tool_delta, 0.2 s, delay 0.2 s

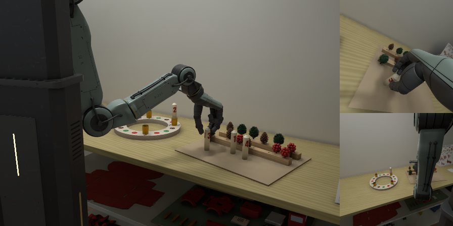R 150 409 1267, 3 100 2, 85 -3 52, 33, tips 19 30 148, 30 82 150, 9 82 150, -13 48 79. Base. Camera 506, 0 26 96, 100 -1 0

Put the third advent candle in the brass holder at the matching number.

R500500510500500500489t500505500i500494500m500494500r500500500 B500500500
